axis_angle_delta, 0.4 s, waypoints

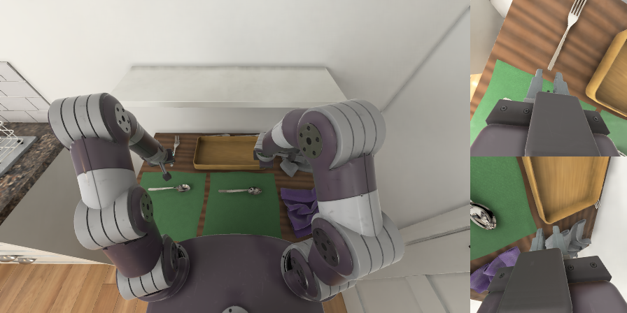R 455 -128 102, 41 -15 -90, 91 -1 41, 18. L 474 309 63, 43 14 -89, 29 -96 -1, 25. Base. Head 0 52. Camera 17 1 692, 61 0 -79, 0 -100 0

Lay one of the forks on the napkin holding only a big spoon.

right position: 0.0 0.0 0.0
left position: 11.1 0.5 -3.3; rotation: -0.08 0.18 -0.98 16.3; gripper: 2.8
base: 0.0 0.0 0.0
